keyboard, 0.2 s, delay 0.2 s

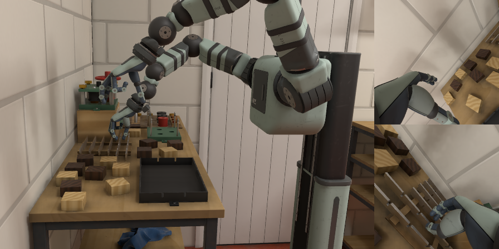R -239 351 1328, -1 100 1, -99 -1 -11, 14, tips 13 26 105, 20 52 105, 5 52 105, -8 34 56. L -159 150 945, 0 100 0, 99 0 11, 81, tips 13 11 103, 20 -89 104, 6 -89 105, -8 -34 56. Base. Camera 404, 1 22 98, 100 -3 0

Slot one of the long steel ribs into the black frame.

R> a1 f10 q1 x1
